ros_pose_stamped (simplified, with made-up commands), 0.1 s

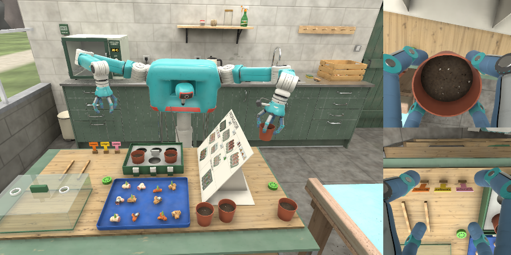R 326 -393 246, 0 -1 -100, 64 77 -1, 80, tips 0 -46 123, 46 0 123, 0 46 123, -47 0 123. L 522 403 255, 5 -23 -97, -52 -84 17, 58, tips 0 36 123, 36 0 123, 0 -36 123, -36 0 123. Base. Camera 1414 94 692, -89 -3 -45, -4 100 2
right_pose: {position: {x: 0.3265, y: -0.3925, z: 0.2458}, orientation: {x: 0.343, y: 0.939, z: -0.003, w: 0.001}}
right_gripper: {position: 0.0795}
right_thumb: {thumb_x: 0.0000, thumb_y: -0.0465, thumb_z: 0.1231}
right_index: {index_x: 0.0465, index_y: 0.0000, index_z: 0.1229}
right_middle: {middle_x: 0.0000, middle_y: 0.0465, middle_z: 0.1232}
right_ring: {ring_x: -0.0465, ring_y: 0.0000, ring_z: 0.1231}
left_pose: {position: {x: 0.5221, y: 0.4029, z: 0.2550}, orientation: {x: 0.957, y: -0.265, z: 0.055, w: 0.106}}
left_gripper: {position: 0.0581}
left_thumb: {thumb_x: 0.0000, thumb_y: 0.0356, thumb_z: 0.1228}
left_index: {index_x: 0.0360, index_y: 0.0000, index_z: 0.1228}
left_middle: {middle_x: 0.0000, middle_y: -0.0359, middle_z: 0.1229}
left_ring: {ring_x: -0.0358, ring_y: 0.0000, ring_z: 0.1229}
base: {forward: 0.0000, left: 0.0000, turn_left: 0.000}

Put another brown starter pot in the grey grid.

right_pose: {position: {x: 0.3265, y: -0.3926, z: 0.2461}, orientation: {x: 0.343, y: 0.939, z: -0.003, w: 0.001}}
right_thumb: {thumb_x: 0.0000, thumb_y: -0.0470, thumb_z: 0.1230}
right_index: {index_x: 0.0468, index_y: 0.0000, index_z: 0.1229}
right_middle: {middle_x: 0.0000, middle_y: 0.0462, middle_z: 0.1231}
right_ring: {ring_x: -0.0463, ring_y: 0.0000, ring_z: 0.1230}
left_pose: {position: {x: 0.5220, y: 0.3966, z: 0.3166}, orientation: {x: 0.956, y: -0.270, z: 0.055, w: 0.106}}
left_gripper: {position: 0.0432}
left_thumb: {thumb_x: 0.0000, thumb_y: 0.0235, thumb_z: 0.1191}
left_index: {index_x: 0.0191, index_y: 0.0000, index_z: 0.1181}
left_middle: {middle_x: 0.0000, middle_y: -0.0189, middle_z: 0.1182}
left_ring: {ring_x: -0.0187, ring_y: 0.0000, ring_z: 0.1181}
base: {forward: 0.0001, left: 0.0000, turn_left: 0.000}
